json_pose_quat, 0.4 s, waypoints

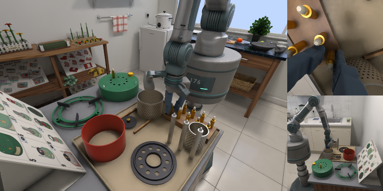R 432 -81 54, 0 0 -100, 55 -83 0, 22. Base. Camera 917 19 454, -75 -35 -56, -43 90 2
{"arm": {"position": [0.432, -0.081, 0.054], "rotation": [0.002, -0.958, -0.287, 0.000], "gripper": 0.022}, "base": [0.000, 0.000, 0.000]}

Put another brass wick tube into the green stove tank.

{"arm": {"rotation": [0.002, -0.958, -0.287, -0.001], "gripper": 0.008}, "base": [0.000, 0.001, 0.000]}
